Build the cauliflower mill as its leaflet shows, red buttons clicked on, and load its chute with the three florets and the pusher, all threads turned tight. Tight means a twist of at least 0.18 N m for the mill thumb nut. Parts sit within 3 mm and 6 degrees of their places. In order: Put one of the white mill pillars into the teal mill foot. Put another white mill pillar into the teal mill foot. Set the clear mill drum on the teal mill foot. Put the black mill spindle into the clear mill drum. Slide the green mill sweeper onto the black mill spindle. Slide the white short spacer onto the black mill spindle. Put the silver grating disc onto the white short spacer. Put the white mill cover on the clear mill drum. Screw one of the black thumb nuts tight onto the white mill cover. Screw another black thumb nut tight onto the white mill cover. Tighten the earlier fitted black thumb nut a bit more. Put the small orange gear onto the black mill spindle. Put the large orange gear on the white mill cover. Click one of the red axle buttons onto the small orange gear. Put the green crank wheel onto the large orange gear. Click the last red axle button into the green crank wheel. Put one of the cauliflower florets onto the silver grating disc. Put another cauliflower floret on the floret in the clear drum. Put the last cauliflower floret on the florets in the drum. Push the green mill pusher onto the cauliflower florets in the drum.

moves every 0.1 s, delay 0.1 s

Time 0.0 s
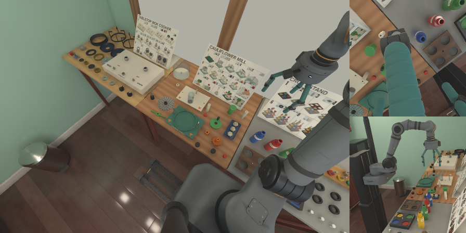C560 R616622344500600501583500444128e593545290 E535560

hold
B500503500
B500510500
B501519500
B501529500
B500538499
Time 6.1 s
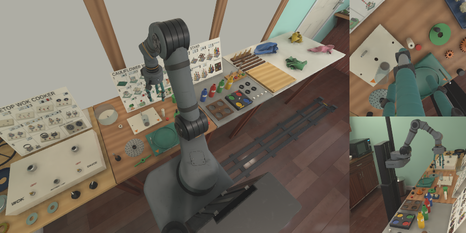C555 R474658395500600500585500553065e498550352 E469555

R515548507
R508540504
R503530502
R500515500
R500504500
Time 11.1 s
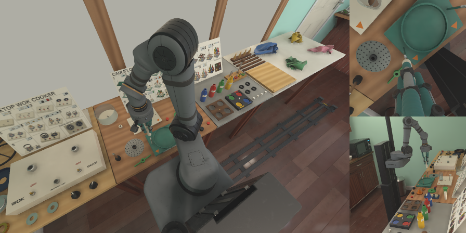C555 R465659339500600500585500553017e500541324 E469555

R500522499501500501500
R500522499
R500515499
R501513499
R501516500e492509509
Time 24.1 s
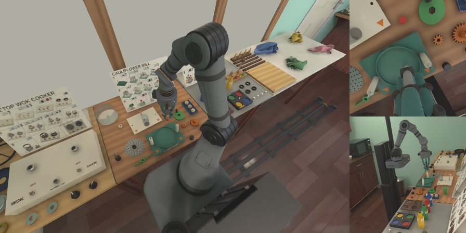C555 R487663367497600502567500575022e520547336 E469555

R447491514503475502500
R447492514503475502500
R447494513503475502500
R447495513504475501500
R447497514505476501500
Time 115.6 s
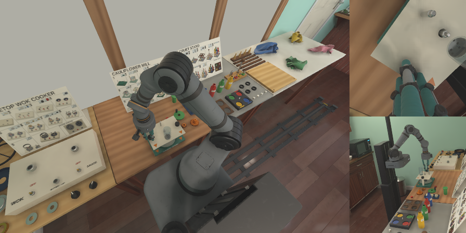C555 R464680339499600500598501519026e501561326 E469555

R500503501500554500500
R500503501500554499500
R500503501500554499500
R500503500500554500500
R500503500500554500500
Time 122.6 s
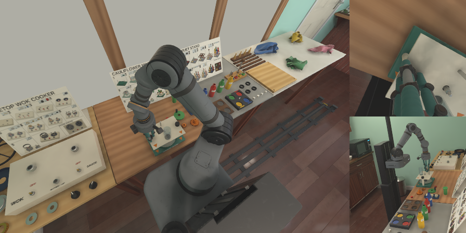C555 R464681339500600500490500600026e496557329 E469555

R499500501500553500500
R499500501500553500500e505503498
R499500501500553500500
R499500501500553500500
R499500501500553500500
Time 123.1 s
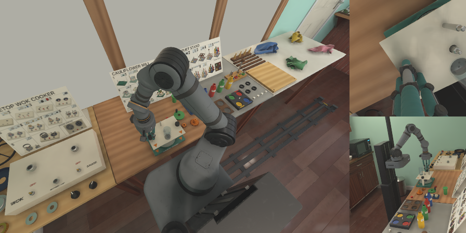C555 R464680339500600500578501563026e497559329 E469555

R500500501500553500500e505505497
R500500501500553500500
R500500501500553500500
R500500501500553500500
R500500501500554500500
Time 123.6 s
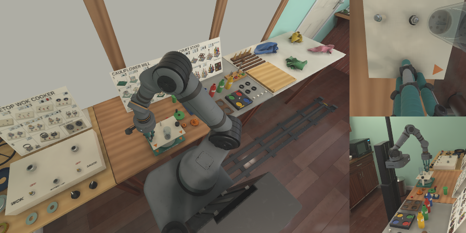C555 R464681339499600500592501460026e500561327 E469555

R500500501500554499500
R500500501500553499500
R500501500500553500500e505507495
R500501500500553500500
R500501500500553500500
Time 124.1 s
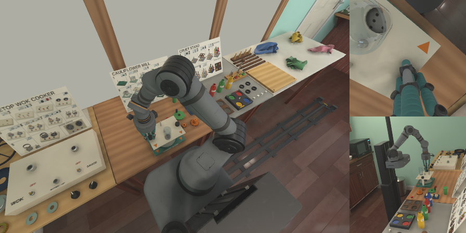C555 R464680339499600500526500404026e502562326 E469555

R500501501500550500510
R500501500500531500500
R500500500500511500500
hold
R500500500
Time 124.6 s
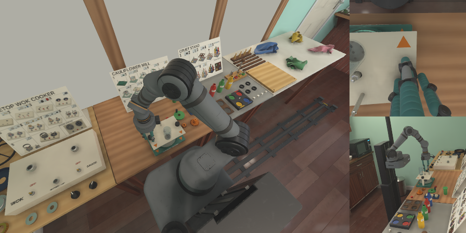C555 R464681339499600500470500405036e503564324 E469555

hold
hold
hold
R500500500500478500500
R500500500500456500500
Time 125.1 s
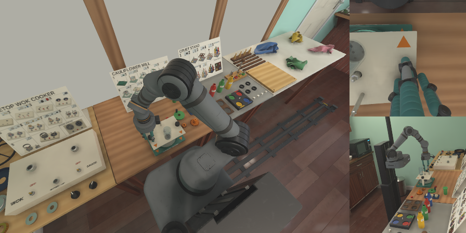C555 R464681339499600500482500402036e502563325 E469555

R500500500500448499500
R500500500500447499500
R500500500500447500500
R500500500500447500500e499498501
R500500500500447500500
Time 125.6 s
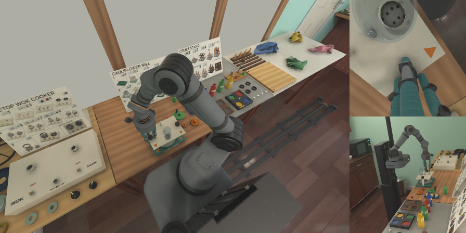C555 R464681339500600500572501430036e500561326 E469555

R500500500500447500500
R500500500500447500500
R500500500500447500500
R500500500500447499500
R500500500500447499500
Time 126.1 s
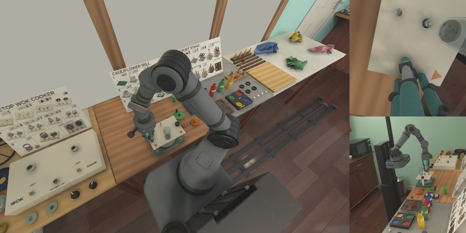C555 R464681339499600500598500522036e498559328 E469555

R500500500500447500500
R500500500499447500500e499498502
R500500500500446500500
R500500500500447500500
R500500500500447500500
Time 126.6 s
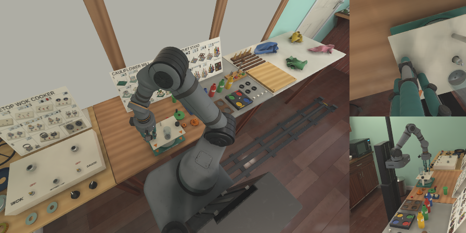C555 R464681339499600500535500594036e497558329 E469555

R499500500500447499500
R500500500500447499500
R500500500500447500500
R500500500500447500500e500498500
R500500500500447500500
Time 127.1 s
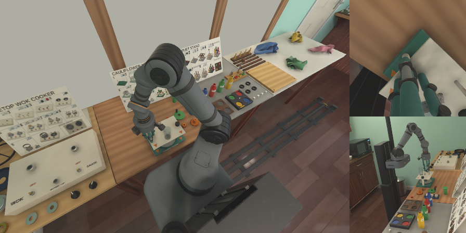C555 R464681339499600500450500586036e495557330 E469555

R500500500500447500500
R500500500500446500500
R500500500500446500500
R500500500500447500500
R500500500501447500500
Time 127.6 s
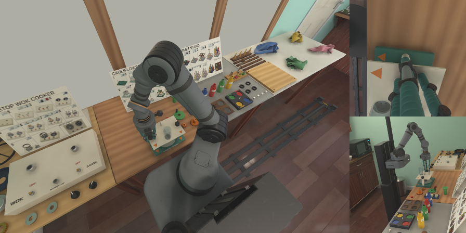C555 R464680339499600500400499505036e494555330 E469555

R500500500501447500500
R500500500500447500500e499500500
R500500500500451500500
R501500500500469500500
hold
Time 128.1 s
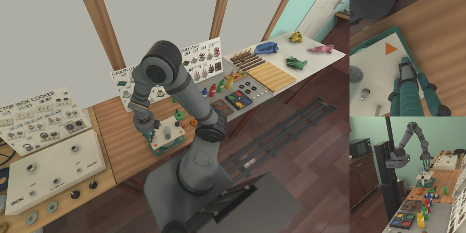C555 R464681339499600500436499423036e492555331 E469555

hold
R500500500500500500478
hold
hold
hold
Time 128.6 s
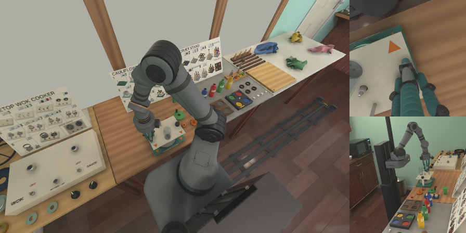C555 R464681339499600500440499420027e492555331 E469555

hold
hold
hold
hold
R499500500500522500500
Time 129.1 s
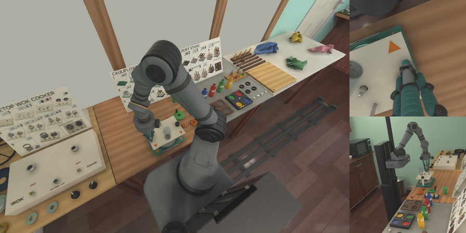C555 R464681339499600500440499420026e492555331 E469555

R499500500500544500500
R499500501500553500500
R500500501500553500500e504503499
R500500501500553500500
R500500500500553500500
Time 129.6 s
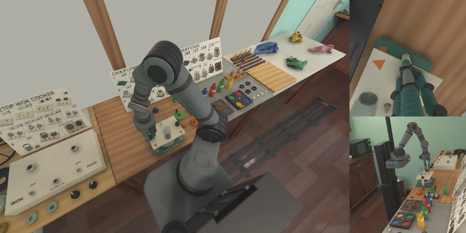C555 R465680339499600500401499489026e493555331 E469555

R500500500500553500500
R500500500500553500500
R500500500500553500500e503505498
R500500500500554500500
R500500500500554500500
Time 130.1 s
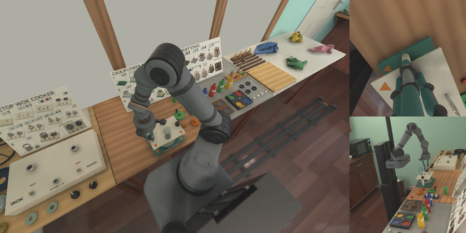C555 R464681339499600500436499577026e495557330 E469555

R500500500500553500500
R500500500500553500500
R500500500500553500500
R500501500500553500500
R500501500500553500500e506505497
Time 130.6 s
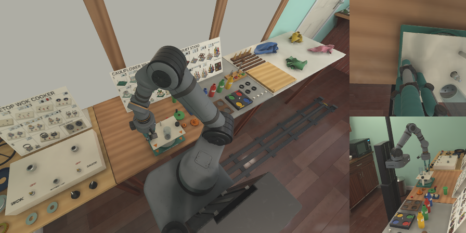C555 R464681339500600500529500596026e496558329 E469555

R500501500500554500500
R500501500500553500500
R499501500500553500500
R499501500500553500500
R499501500500553500500
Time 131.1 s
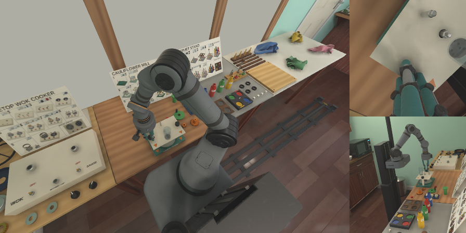C555 R464680339500600500596500528026e498559328 E469555

R499501500500553500500
R499501500500553500500
R499501500500553500500
R499501500500554500500e505505496
R499501501500554500500
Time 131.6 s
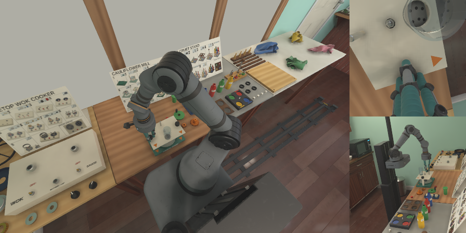C555 R464681339500600500569500428026e500561326 E469555

R499501501500553500500
R499501501500553500500
R499501501500553500500
R499501501500549500510
R499501501500531500500
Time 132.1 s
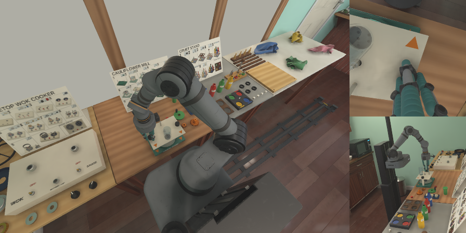C555 R464681339499600500480500402029e502563325 E469555

R500500500500512500500
hold
hold
hold
hold
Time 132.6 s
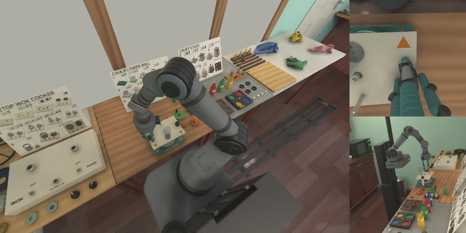C555 R464681339499600500469500405036e502563325 E469555

R500501500500478500500e500500500
R500500500500457500500
R500500500500449500500
R499501501500448500500
R499500501500448500500
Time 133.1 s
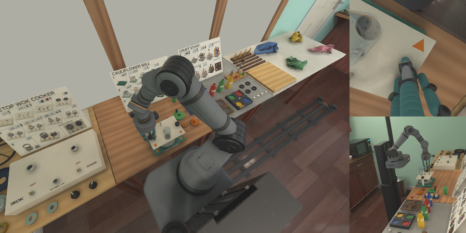C555 R465681339499600500537500407036e501562326 E469555

R499500500500448500500
R501500499500448500500
R500500500500448500500e498500501
R500500500500448500500
R500500500500448500500
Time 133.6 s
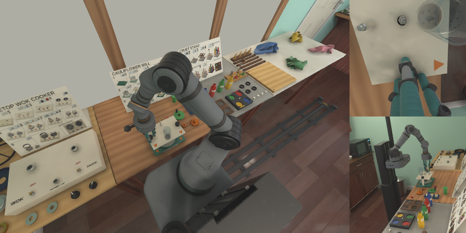C555 R464681339500600500598500478036e499561327 E469555

R500500500500448500500
R500500500500448500500
R500500500500448500500
R500500500500449500500
R500500500500449500500
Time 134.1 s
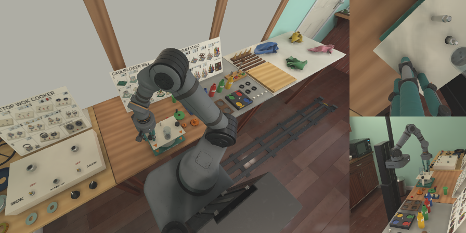C555 R464681339499600500573501568036e497559329 E469555

R500500500500448500500
R500500500500448500500e498500501
R500500500500448500500
R501500500500448499500
R500500500500448499500
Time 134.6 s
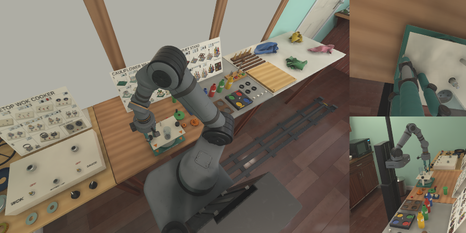C555 R464681339500600500486500599036e495558330 E469555

R499500500500449500500
R500500500500449500500
R501500500500448500500
R500500500500451500500
R499501500500469500500
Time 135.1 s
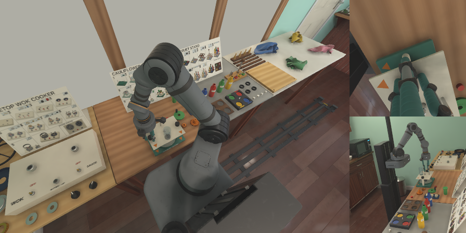C555 R464681339500600500416500554036e494557330 E469555

hold
hold
R500500500500500500478
hold
hold
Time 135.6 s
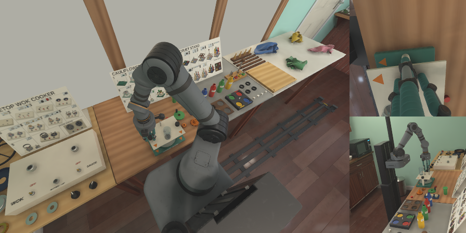C555 R464681339500600500407500537031e493556330 E469555

hold
hold
hold
hold
hold
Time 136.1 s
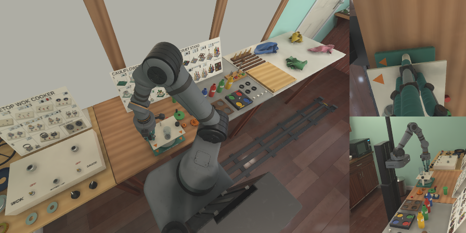C555 R464681339499600500407500537026e493556331 E469555

R500500500500521500500e505502498
R500500500500542500500
R500500500500551500500
R500500500500551500500
R500500500500551500500
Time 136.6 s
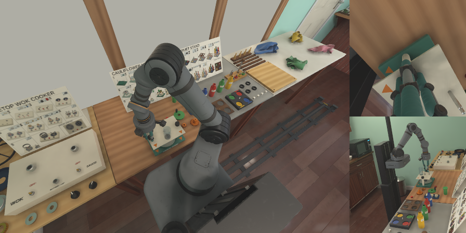C555 R464681339499600500452500587026e495557330 E469555

R500500500500551500500
R500500500500551500500e505505497
R500500500500551500500
R500500500500551500500
R500500500500551500500
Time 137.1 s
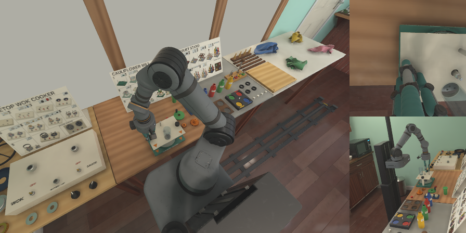C555 R464681339499600500534500594026e496559329 E469555

R500500500500551500500
R500500500500551500500
R499500500500552500500
R499499500500552500500
R499499500500552500500
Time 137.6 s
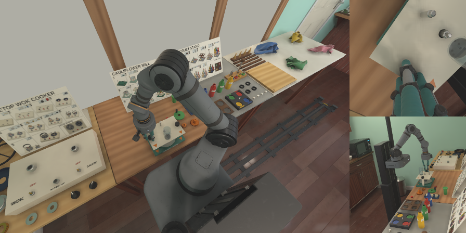C555 R464681339500600500596500528026e497559328 E469555

R500499500500552500500e505505497
R500499500500553500500
R500499500500550501500
R499499500500532500500
R499499500499513500500
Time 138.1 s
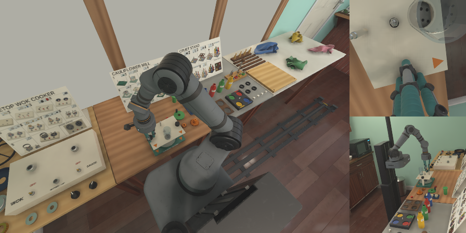C555 R464681339500600501581501442027e500561327 E469555

hold
hold
R500500500500514500500
R500500500500525500500
R500500500500521500500
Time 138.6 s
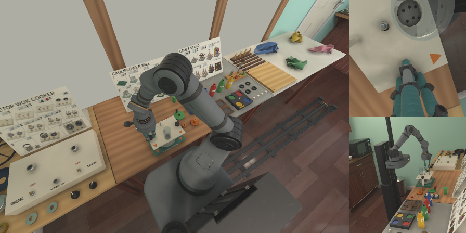C555 R464681339499600500572501430027e500561327 E469555

hold
hold
hold
R500500501500501500513
hold
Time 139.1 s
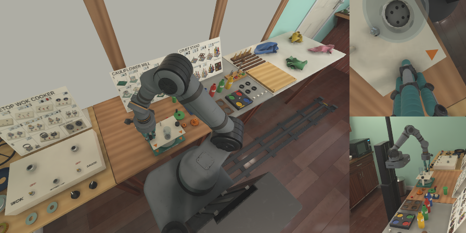C555 R464681339499600500563500422026e500561327 E469555

hold
R500500500
hold
hold
hold
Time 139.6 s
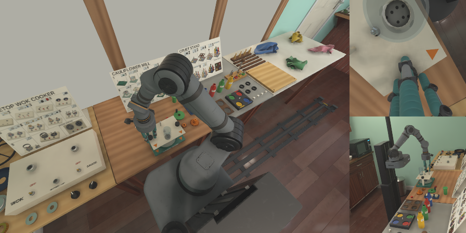C555 R464681339499600500562500422039e500562327 E469555

hold
R500487500
R501473500500499500500
R505463503500495500500
R511460506500489499506
